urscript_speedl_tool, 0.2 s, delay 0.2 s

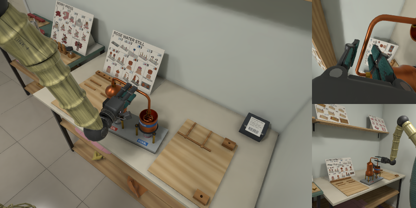R -84 596 638, 45 0 89, -16 98 8, 36. Base. Camera 913, 4 72 69, 100 -5 0

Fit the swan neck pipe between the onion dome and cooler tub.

speedl(in_tool([0.075, -0.179, -0.060, 0.00, 0.00, 0.00]), a=5)
rq_move(150)
set_base([0.000, 0.000, 0.00])
